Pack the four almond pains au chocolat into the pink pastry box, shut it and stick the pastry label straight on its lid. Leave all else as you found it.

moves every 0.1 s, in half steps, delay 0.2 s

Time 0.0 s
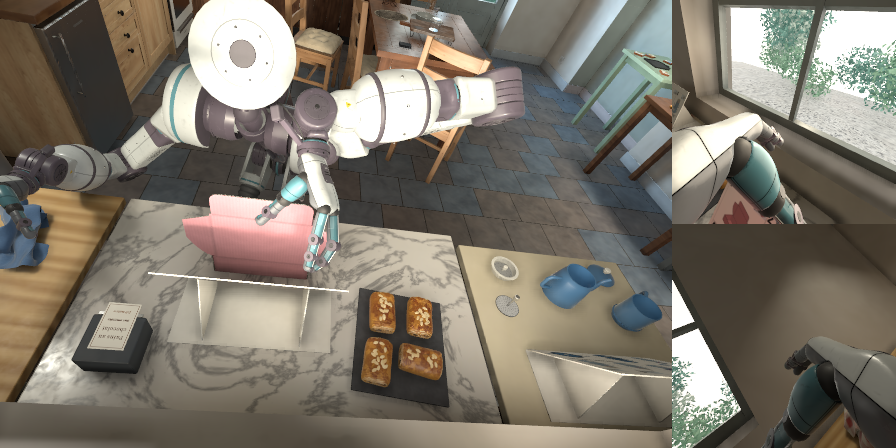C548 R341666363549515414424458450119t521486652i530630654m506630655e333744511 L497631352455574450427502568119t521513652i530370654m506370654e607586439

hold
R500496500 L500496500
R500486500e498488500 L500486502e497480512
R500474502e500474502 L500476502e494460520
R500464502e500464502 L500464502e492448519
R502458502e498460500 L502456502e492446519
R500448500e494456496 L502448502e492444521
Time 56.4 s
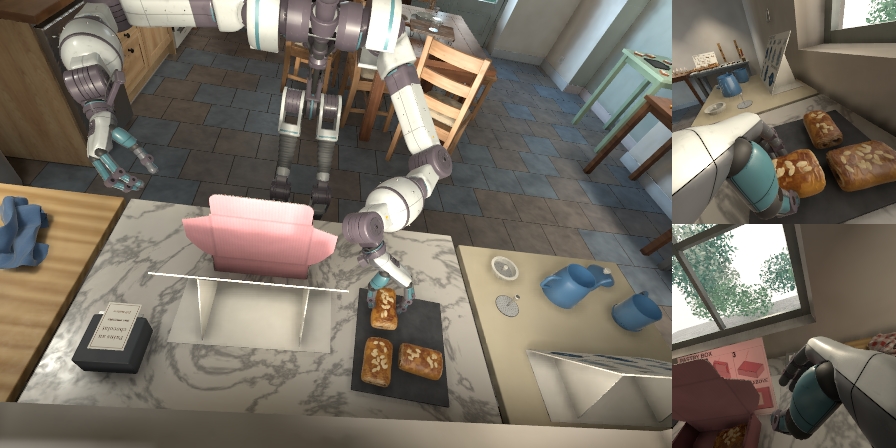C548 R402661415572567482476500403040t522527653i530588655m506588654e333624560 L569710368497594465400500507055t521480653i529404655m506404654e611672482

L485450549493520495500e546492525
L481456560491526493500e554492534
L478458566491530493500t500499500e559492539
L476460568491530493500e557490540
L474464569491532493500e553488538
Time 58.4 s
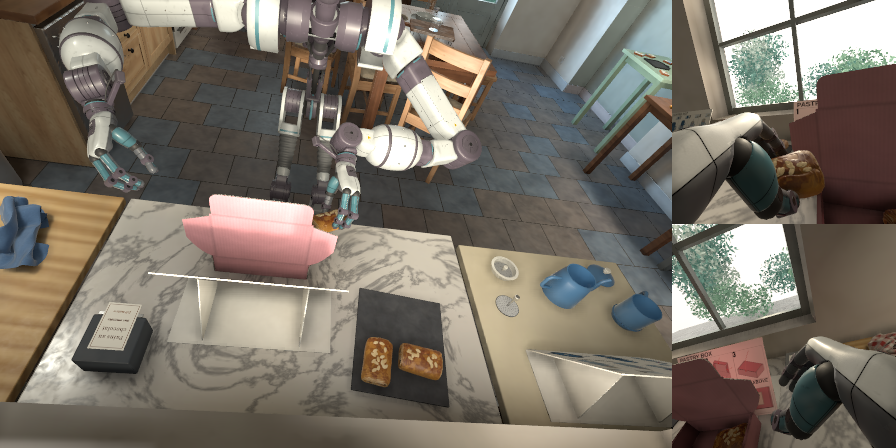C548 R402661416572567482476500403040t522527653i530588655m506588654e333624560 L521687419473580446460542582056t521480653i529404655m506404654e636668501

L424520481489532494500e477504479
L426520481489530494500e477504479
L435520484491528495500e479502481
L451512485493522497500e485500484
L470510490496514499500e491500491
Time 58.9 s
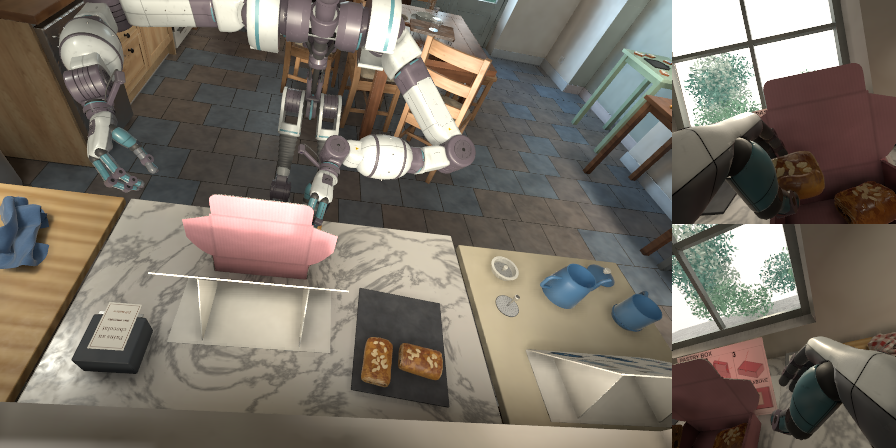C548 R402661415572567482476500403040t522527653i530588655m506588654e333624560 L501692415464577448488552585056t521480653i529404655m506404654e629669495

L487504494e495500497
L498500498498502500500e500498500
hold
hold
L499508496
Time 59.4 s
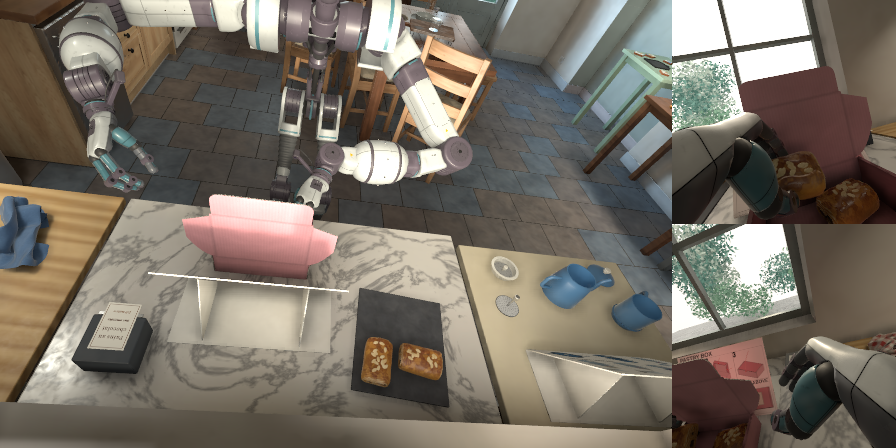C548 R402661416572567482476500403040t521527653i530588655m506588654e333624560 L495694414461576448496555584056t521480653i529404655m506404654e628669493

L501518492
L500532488
L501542484
L501548482e493514505
L501550482e492512503
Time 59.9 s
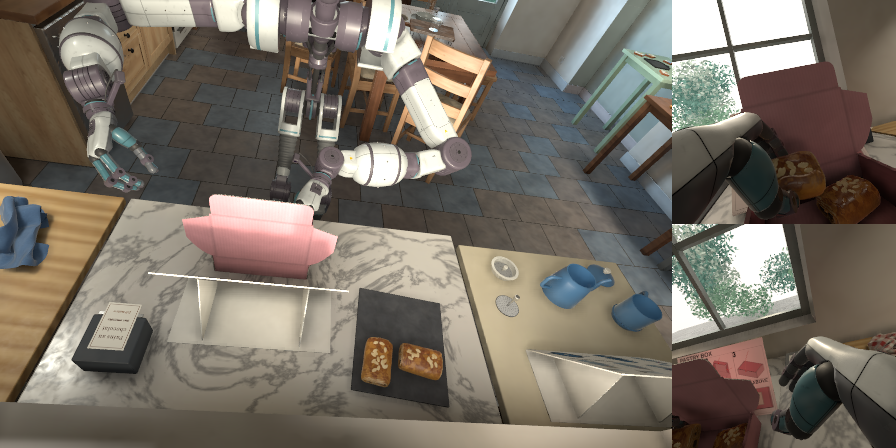C548 R402661416572567482476500403040t522527653i530588655m506588654e333624560 L495699412461576449496555584056t521480653i529404655m506404654e627672495

L502548486e493514505
L502544490
L500536490
L499532494i500500499m500500501
L500526498t500501500i500498499m500497500
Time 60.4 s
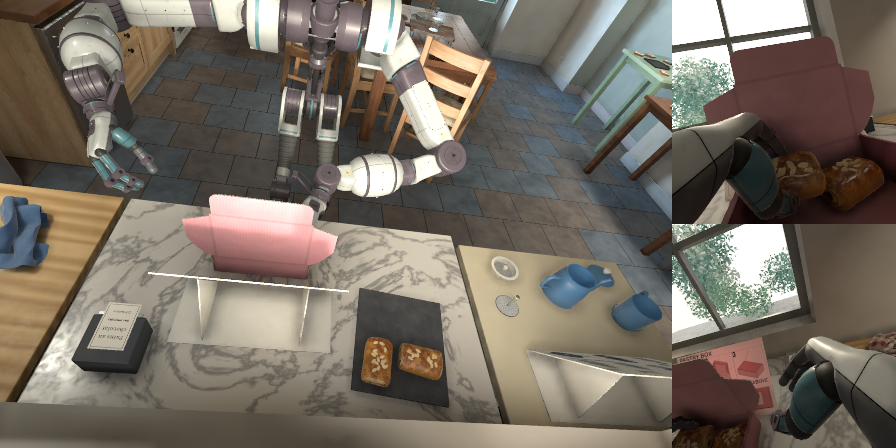C548 R402661415572567482476500403040t521527653i530588655m506588654e333624560 L495712407461576449496555584056t521480653i529404655m506404654e625676496

L500518498t500506500i500493499m500493500
L500506502t500509500i500490500m500491500
L501498506t500509500m500491500
L501494506m500493500e506492497
L501494504t500502500m500495500
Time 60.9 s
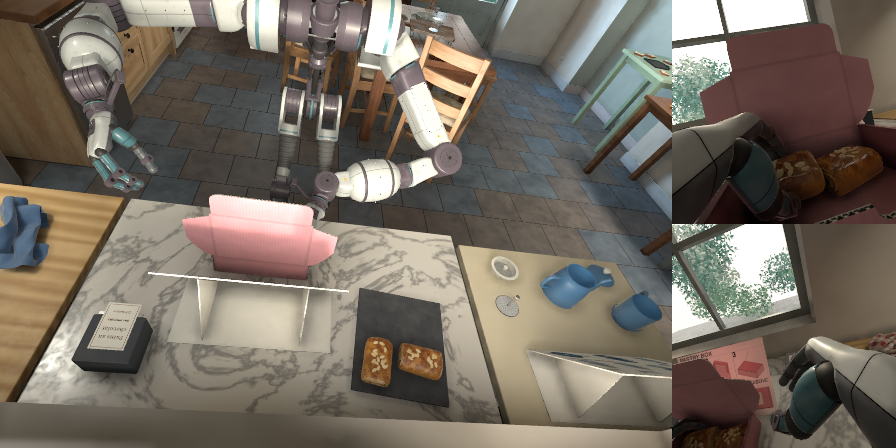C548 R402661415572567482476500403040t521527653i530588655m506588654e333624560 L495716407460576448496555584070t521487653i529396654m506397654e624678498

L501494504m500499500
hold
Lm500502500
hold
hold
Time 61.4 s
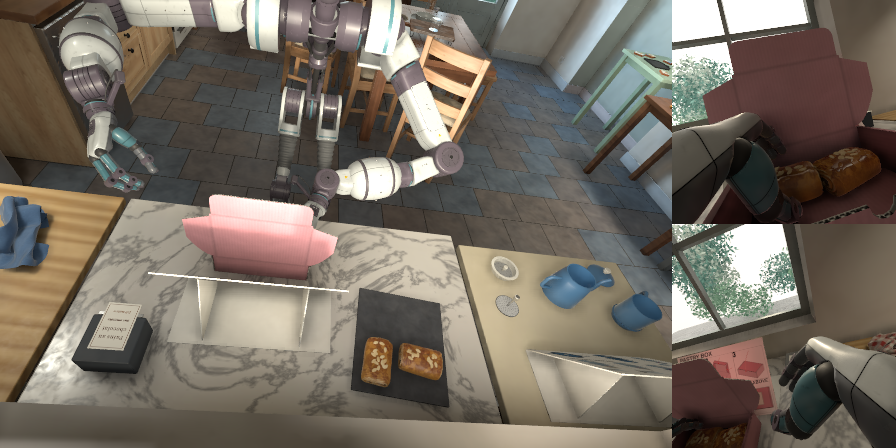C548 R402661416572567482476500403040t521527653i530588655m506588654e333624560 L495715408460576448496555584076t521490653i529394654m506393654e625677497

L498490502
L498480502
L501464504
L503450506e513476490
L510436513e521466489
L519426517e529462493
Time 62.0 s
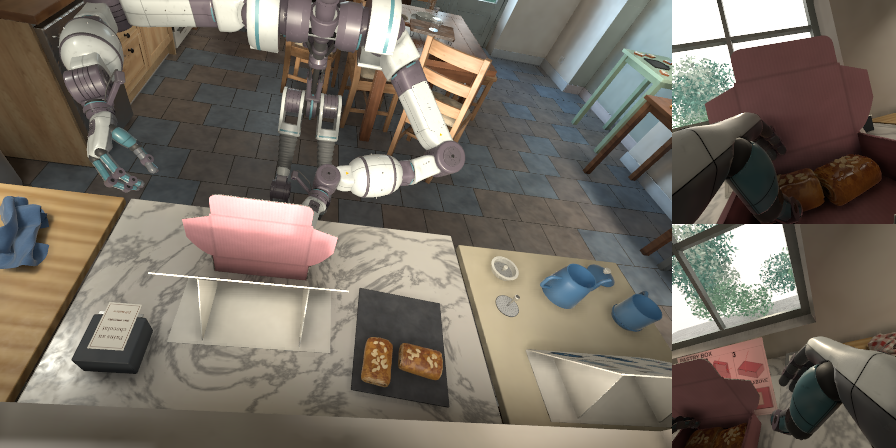C548 R402661415572567482476500403040t521527653i530588655m506588654e333624560 L495708409460576448496555584076t521490653i529394654m506394654e626674496

L530422522502500500500e539458502
L544426523t500502500i500498500m500498500e548450509
L563440525506502497500t500505500i500495500m500495500
L580458522510504496500
L594472516512504496500e583428550
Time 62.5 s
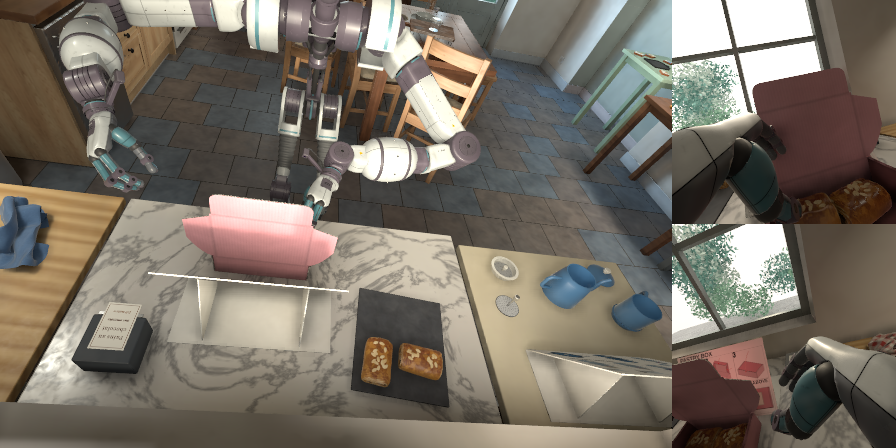C548 R402661416572567482476500403040t521527653i530588655m506588654e333624560 L505689415461577450497553585079t521492653i530392655m506392654e638662498

L603484512513504494500e582422556
L603490496513504494500e571422556
L596494481513506494500e558426550
L593496459513504494500e544434536
L588500444515504494500e530444522
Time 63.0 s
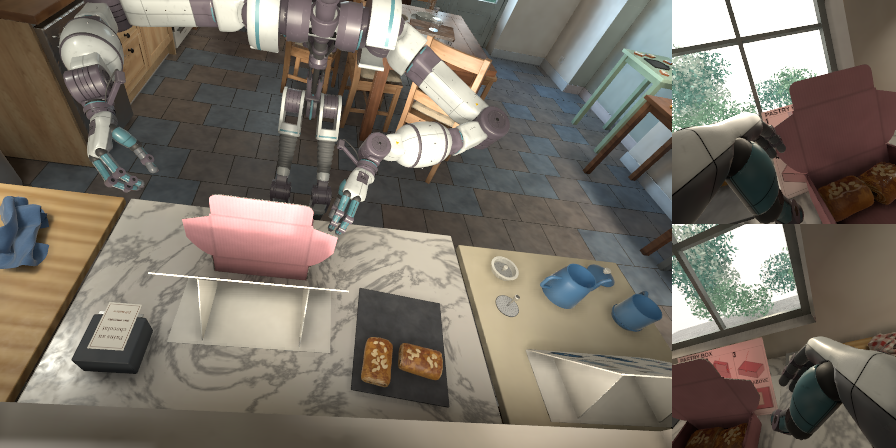C548 R402661416572567482476500403040t522527653i530588655m506588654e333624560 L532685416463584460503544590086t521495653i530389654m506389654e657643512

L584502430514504496500e520450509
L581504425514504496500
L577510421513504494500
L570508418511504494500
L564514419511504494500
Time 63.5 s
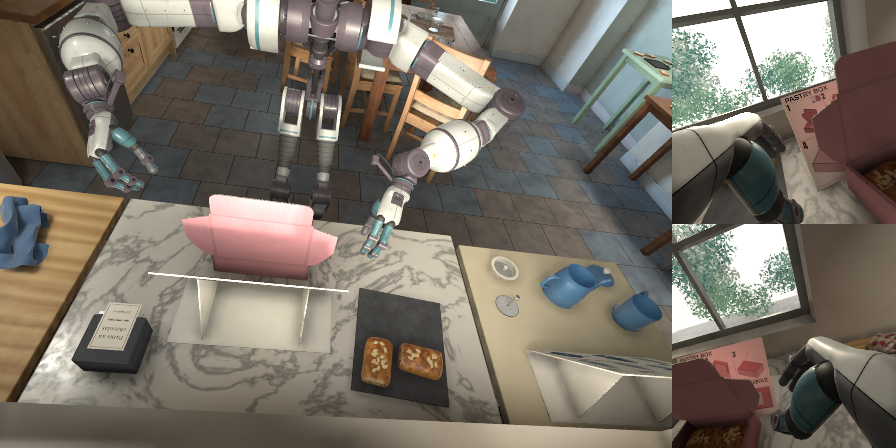C548 R402661416572567482476500403040t521527653i530588655m506588654e333624560 L554686398467590473509531595086t521495653i530389654m506389654e662630513

L558516418511502494500e481470458
L553518415511502494500
L549520413511504494500
L548526416511504494500
L548524416511502494500
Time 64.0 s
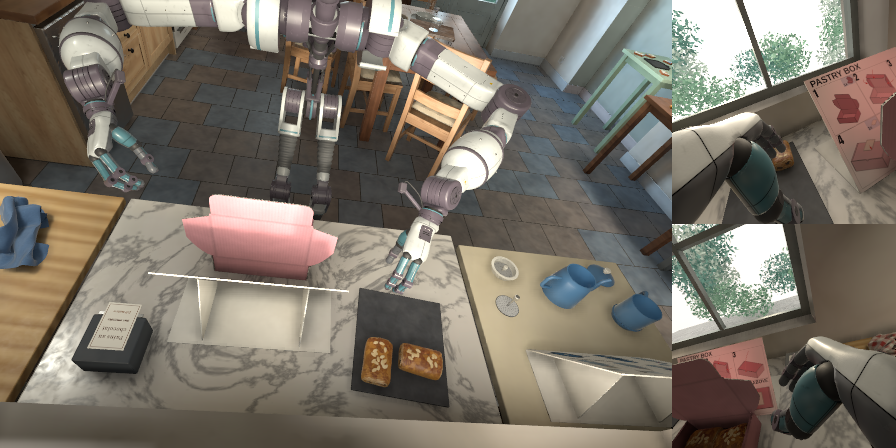C548 R402661416572567482476500403040t521527653i530588655m506588654e333624560 L570692376471594485514520597086t521495653i530389654m506389654e656623502

L550522415511502492500
L549524413509502493500e448504439
L547524414509502493500e439510435
L547524414509504493500e431520434
L546522416509504495500e420524431
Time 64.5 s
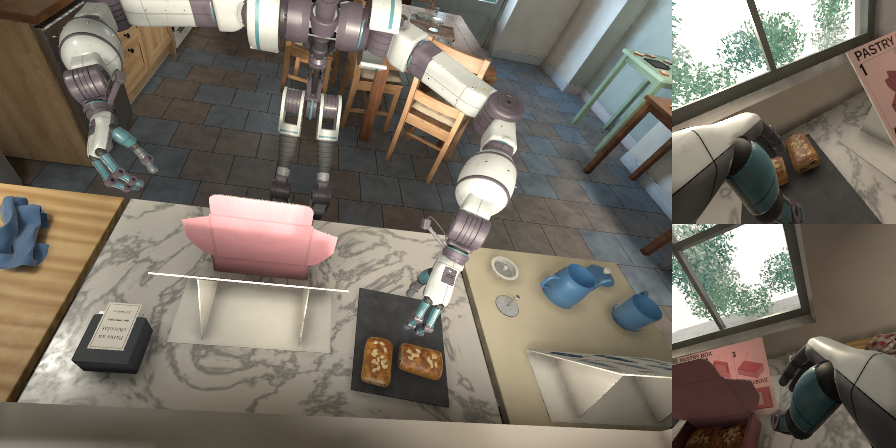C548 R402661416572567482476500403040t521527653i530588655m506588654e333624560 L583698353475597496518509598086t521495653i530389654m506389654e643624485

L543522424509502495500
L532516444507500493500
L519512465
L509504482499500496500
L503502495500500498500
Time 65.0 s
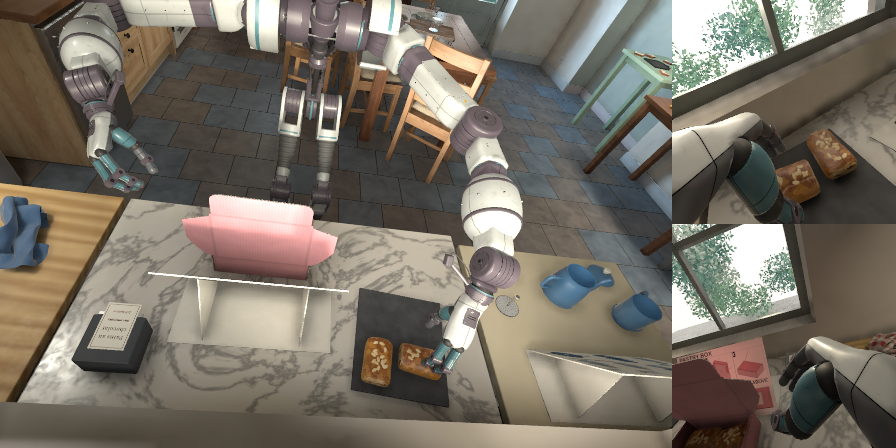C548 R402661415572567482476500403040t521527653i530588655m506588654e333624560 L593703336479598504521500598086t521495653i530389654m506389654e623629470

hold
hold
L500510500
L498518498
L495532495
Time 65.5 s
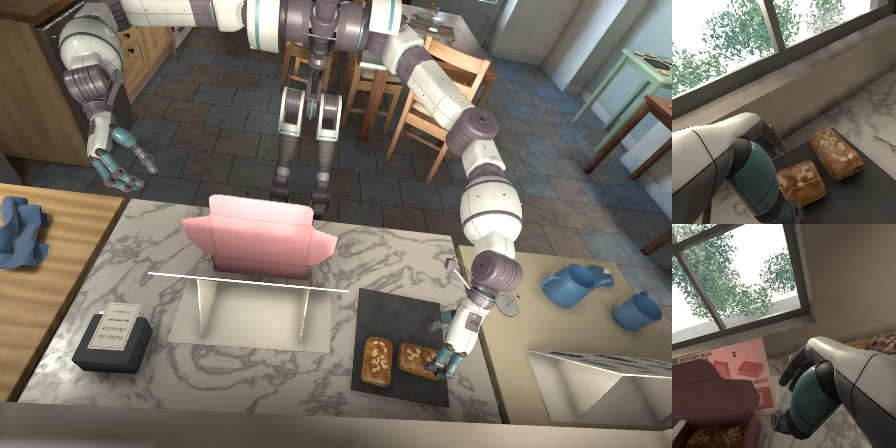C548 R402661416572567482476500403040t521527653i530588655m506588654e333624560 L593704335479598504521500598086t521495653i530389654m506389654e621630469

L495544493500498500500
L497552494
L497550494
L497548496
L498542498
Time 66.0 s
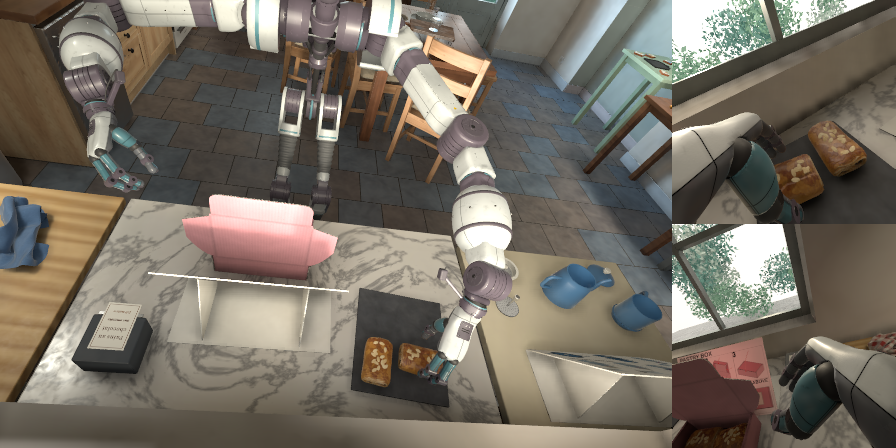C548 R402661415572567482476500403040t522527653i530588655m506588654e333624560 L592715334479598504520500598086t521495653i530389654m506389654e615637467

L500532500
L500518500
L500508500
hold
hold
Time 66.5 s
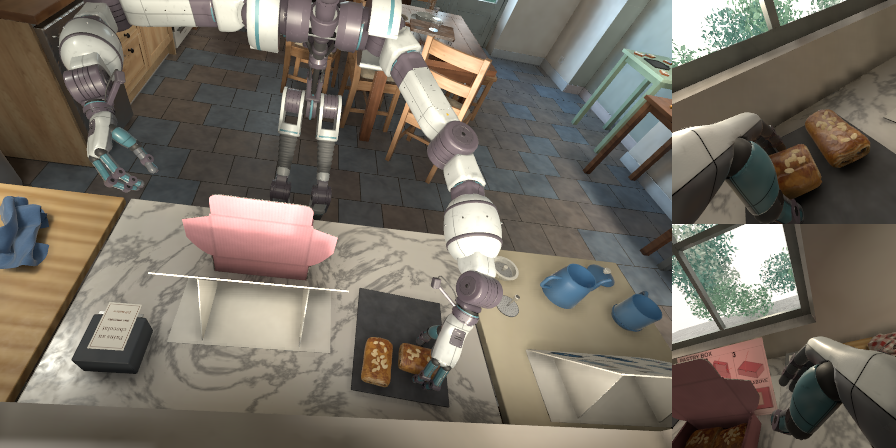C548 R402661415572567482476500403040t521527653i530588655m506588654e333624560 L592723334479598504520500598086t521495653i530389654m506389654e610641466

Lt500497500i500502500m500502500
Lt500494500i500506500m500505500
Lt500491500i500509500m500509500
Lt500490500i500511500m500511500
Lt500496500i500505500m500505500
Lt500496500i500504500m500505500
Lt500497500
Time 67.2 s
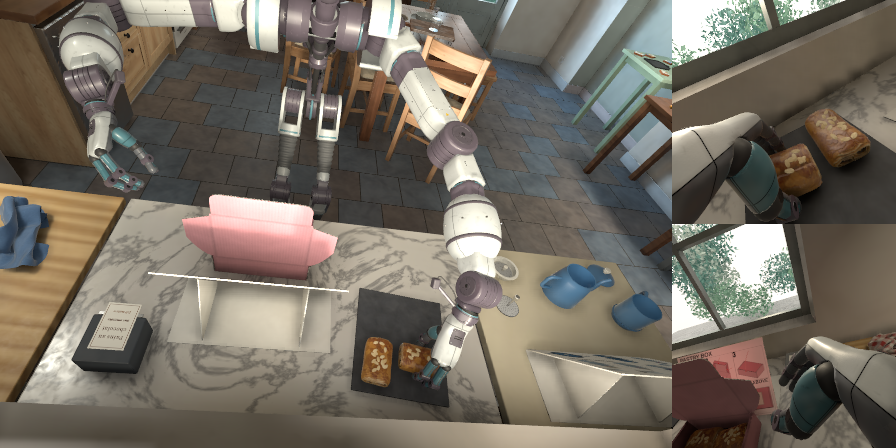C548 R402661415572567482476500403040t521527653i530588655m506588654e333624560 L592723334479598504520500598066t521486653i529400655m506399655e610641466

Lt500501500i500501500m500501500
Lt500497500i500503500m500502500
Lt501493500i500506500m500503500
Lt501490499i500507499m500504499
Lt501490499i500507499m500504499
Lm500504499
Lt500497500i500503500m500503500
hold
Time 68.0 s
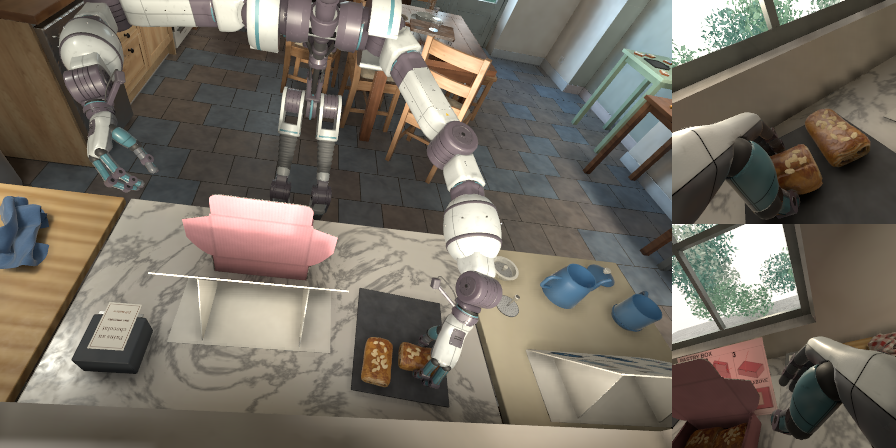C548 R402661415572567482476500403040t521527653i530588655m506588654e333624560 L592723334479598504520500598054t522479653i529406654m506403654e610641466

L500498500t499500500i500501500
L500490500
L500476500e517480503
L498454502t500499500e527468506
L499436504t500499500e536462509
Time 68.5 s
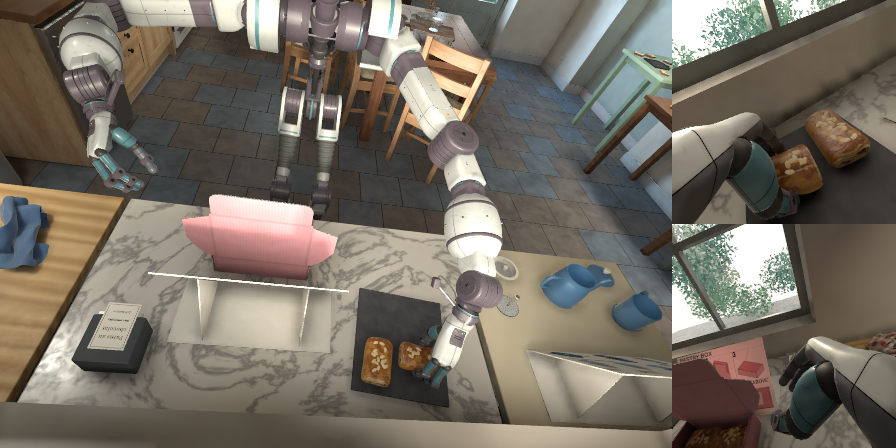C548 R402661415572567482476500403040t522527653i530588655m506588654e333624560 L592721334479598504520500598054t521480653i529407654m506405654e612639466

L494432513e547460517
L484440529t500499500e561460527
L473448549502498502500
L464456568503498504500
L456464584503498504500t500499500i500500501
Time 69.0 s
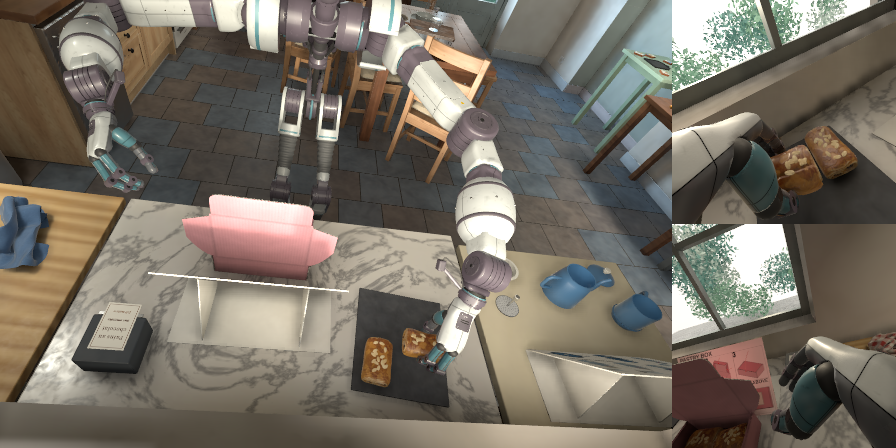C548 R402661415572567482476500403040t521527653i530588655m506588654e333624560 L589705339480598504519500598054t521481653i529407654m506405654e627628472

L452468593505498505500e569462554
L448470593505498505500
L448470593505498505500
L448472593507496505500
L450470593e539476542
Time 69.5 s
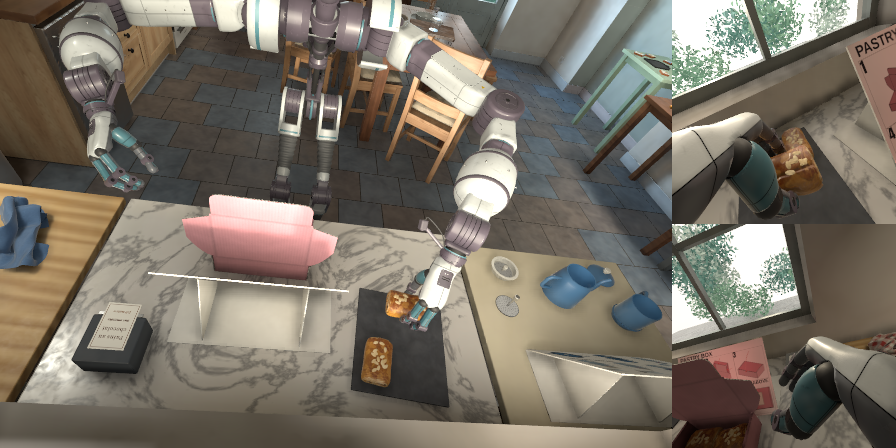C548 R402661416572567482476500403040t521527653i530588655m506588654e333624560 L576696364477597505516499599055t521481653i529406655m506405654e645619487

L450470593505498503500e534476539
L447470591505498503500e530482536
L441476590507498503500e523490529
L437480587507498505500e515490520
L432484582
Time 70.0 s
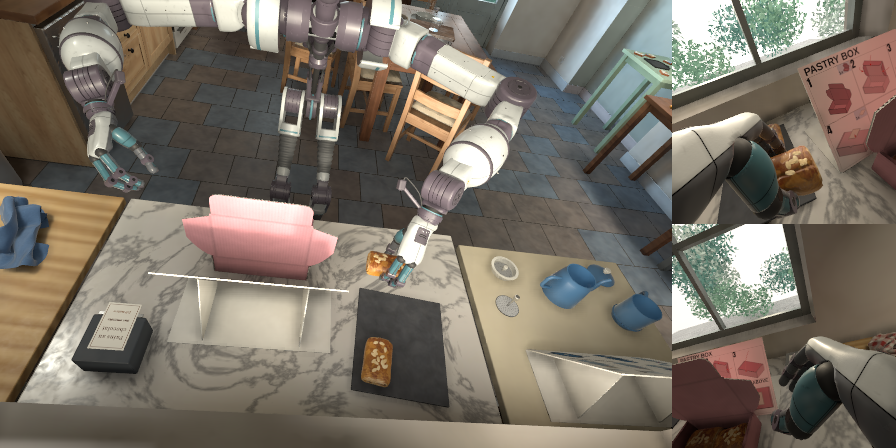C548 R402661416572567482476500403040t521527653i530588655m506588654e333624560 L562688389474596507513496599055t521481653i529406655m506405654e654614498

L427488576505498503500
L420490573505498503500
L418494571505498503500
L417498564505498503500e482504476
L413500552505498503500e472504464
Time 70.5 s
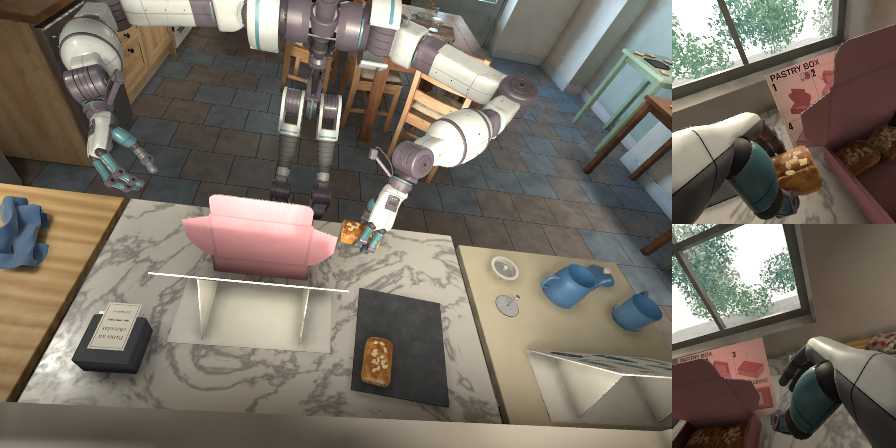C548 R402661416572567482476500403040t521527653i530588655m506588654e333624560 L541685410471595509510494599055t521481653i529406655m506405654e655615498

L409502539505498503500e460508452
L407508527504498501500e451516443
L405510515504498501500e444516438
L404514507503498504500e436518437
L403514503503498504500e432518438
